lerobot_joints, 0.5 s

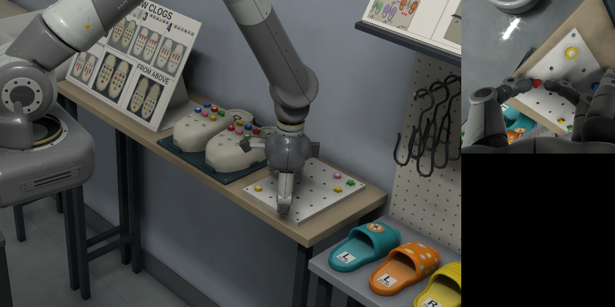R joints 20 43 3 107 -12 35 -75, 559 -158 7, 0 0 -100, 63 78 0, 20, tips 0 -22 158, 30 124 158, 0 21 160, -30 123 158. Torso joints 774. Camera -350 -1234 941, 50 71 -50, 83 -56 4
{"j1.pos": 19.8, "j2.pos": 43.0, "j3.pos": 2.7, "j4.pos": 106.9, "j5.pos": -12.4, "j6.pos": 35.2, "j7.pos": -75.0, "grip.pos": 13, "thumb_x.pos": 0.0, "thumb_y.pos": -22.4, "thumb_z.pos": 157.7, "index_x.pos": 30.3, "index_y.pos": 123.8, "index_z.pos": 157.8, "middle_x.pos": 0.0, "middle_y.pos": 20.5, "middle_z.pos": 160.4, "ring_x.pos": -30.3, "ring_y.pos": 123.2, "ring_z.pos": 158.4, "t1.pos": 774.1}

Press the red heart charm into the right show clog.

{"j1.pos": 19.8, "j2.pos": 43.0, "j3.pos": 2.7, "j4.pos": 106.9, "j5.pos": -12.4, "j6.pos": 35.2, "j7.pos": -75.0, "grip.pos": 4, "thumb_x.pos": 0.0, "thumb_y.pos": -17.4, "thumb_z.pos": 157.7, "index_x.pos": 30.3, "index_y.pos": 125.1, "index_z.pos": 156.9, "middle_x.pos": 0.0, "middle_y.pos": 13.8, "middle_z.pos": 160.0, "ring_x.pos": -30.3, "ring_y.pos": 124.6, "ring_z.pos": 157.5, "t1.pos": 774.1}
